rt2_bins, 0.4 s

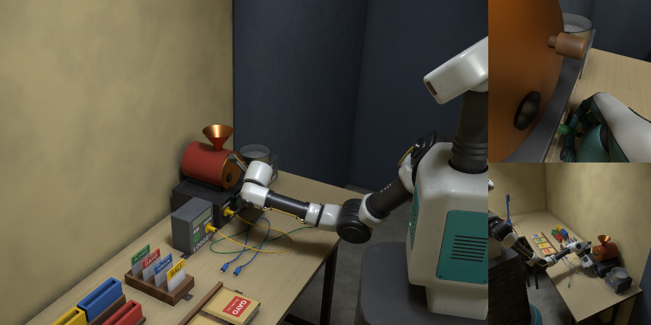R 540 -491 861, 49 0 -87, -31 -93 -17, 0, tips 18 38 105, 18 60 108, 7 45 63, -10 43 56, -22 42 51. Base. Camera 225 895 1782, 19 -86 -47, -98 -22 0

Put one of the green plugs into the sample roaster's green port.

0 127 128 129 128 128 128 255 125 107 144 123 151 145 128 128 128 128 128 128 128 128 128 128 128 128
